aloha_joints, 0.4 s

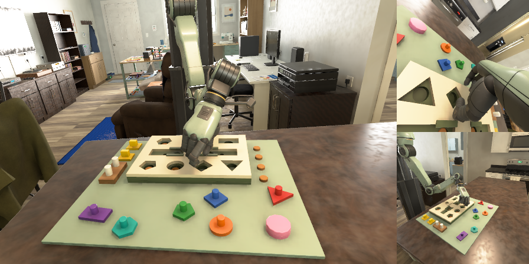R joints -24 21 102 -35 -98 26, 634 118 68, -6 -23 -97, 94 -33 2, 25, tips 22 26 129, 22 87 131, 8 52 89, -14 48 80. Torso joints 703. Base. Camera 1224 211 426, -90 -14 -41, -12 99 -7
[-0.413, 0.359, 1.781, -0.607, -1.711, 0.454, 0.21, 0.022, 0.026, 0.129, 0.022, 0.087, 0.131, 0.008, 0.052, 0.089, -0.014, 0.048, 0.080, 0.703, 0.000, 0.000, 0.000]

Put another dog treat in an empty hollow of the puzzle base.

[-0.615, 0.545, 1.446, -0.781, -1.798, 0.648, 0.21, 0.022, 0.025, 0.128, 0.022, 0.086, 0.130, 0.008, 0.052, 0.090, -0.014, 0.048, 0.080, 0.703, 0.000, 0.000, 0.000]
